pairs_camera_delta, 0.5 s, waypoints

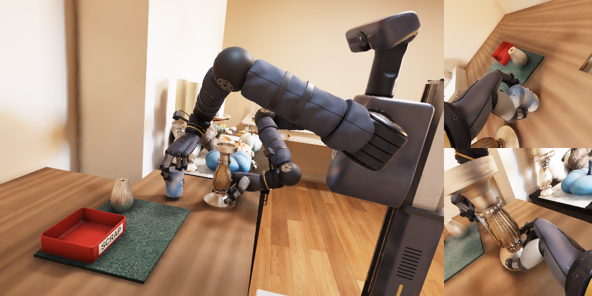R 0 150 867, -79 56 -25, -47 -28 84, 42, tips 17 8 125, 17 86 125, 6 44 74, -10 40 66, -21 39 59. L -148 84 855, -11 96 26, 54 -16 83, 49, tips 15 -15 124, 24 -79 125, 6 -80 125, -10 -42 56, -22 -42 51. Camera 397, 11 -96 -26

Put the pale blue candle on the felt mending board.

R: position x=-1 y=+5 z=+1 rotation rx=+0.0 ry=+0.6 rz=-0.4 grip=-16 thumb thumb_x=-2 thumb_y=+10 thumb_z=+0 index index_x=-1 index_y=-10 index_z=+0 middle middle_x=+0 middle_y=+0 middle_z=-3 ring ring_x=+0 ring_y=+0 ring_z=-3 little little_x=+0 little_y=+0 little_z=-2 | L: position x=-2 y=+12 z=+3 rotation rx=+0.1 ry=+0.0 rz=+0.0 grip=+4 thumb thumb_x=+0 thumb_y=+3 thumb_z=+0 index index_x=+0 index_y=-2 index_z=+0 middle middle_x=+0 middle_y=-3 middle_z=+0 ring ring_x=+0 ring_y=+1 ring_z=+0 little little_x=+1 little_y=+1 little_z=+0
